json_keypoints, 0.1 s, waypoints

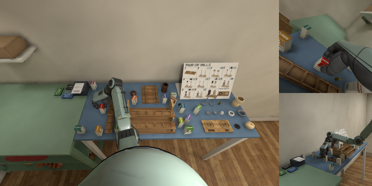R 588 327 68, -1 5 -100, -8 100 5, 25, tips 20 34 148, 31 78 150, 8 78 150, -13 49 72. Base. Head 5 50. Camera 107 6 837, 64 5 -77, 8 -100 0
{"arm": {"points": [589.2, 320.7, 187.7, 590.3, 305.0, 66.7, 586.6, 349.5, 69.1], "thumb": [19.6, 34.4, 148.3], "index": [30.8, 78.2, 149.6], "middle": [8.3, 78.3, 149.6], "ring": [-13.3, 48.8, 72.3]}, "base": [0.0, 0.0, 0.000], "head": [0.080, 0.879]}

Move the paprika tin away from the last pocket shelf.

{"arm": {"points": [576.4, 339.9, 227.7, 575.6, 331.5, 107.1, 578.3, 361.2, 108.7], "thumb": [20.6, 46.3, 145.3], "index": [29.7, 72.3, 148.7], "middle": [8.3, 72.3, 147.6], "ring": [-13.3, 50.4, 68.3]}, "base": [0.3, 0.0, 0.001], "head": [0.084, 0.880]}
